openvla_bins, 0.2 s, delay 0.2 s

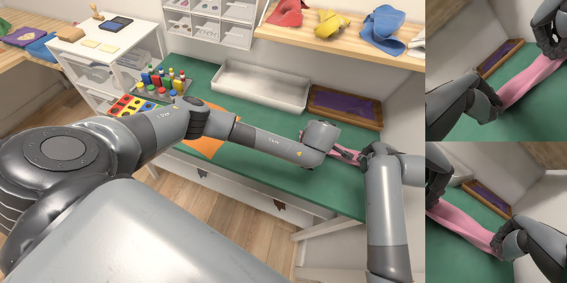R 520 68 632, 7 46 89, 52 -78 36, 0, tips 16 50 120, 24 54 124, 6 56 125, -13 49 121. L 367 2 683, 6 48 88, -52 77 -38, 0, tips 16 -37 123, 24 -51 125, 6 -48 125, -13 -48 121. Base. Camera 612, 0 -56 -83

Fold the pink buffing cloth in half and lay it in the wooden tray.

128 127 127 128 128 128 0 128 128 128 128 128 128 128 128 128 128 128 128 128 127 126 130 128 128 1 128 128 128 128 128 128 128 128 128 128 128 128 128 128 128
